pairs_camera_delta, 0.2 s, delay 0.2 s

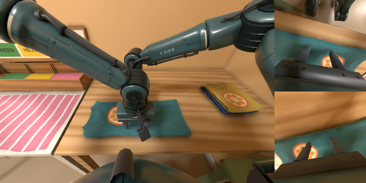R -6 46 486, 1 75 66, 100 -2 1, 63. L -5 128 390, 0 68 73, -100 1 -1, 63. Base. Head -6 41. Camera 401, 0 -75 -66

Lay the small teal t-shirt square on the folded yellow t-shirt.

R: position x=+0 y=+9 z=+15 | L: position x=+0 y=+15 z=+9
